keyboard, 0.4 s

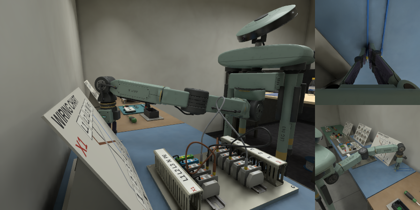R -211 287 660, 0 100 0, 14 0 99, 6. Base. Camera 307, 0 19 98, 100 2 0

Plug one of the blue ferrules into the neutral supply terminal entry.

> d5 r59 w2 j6 x6
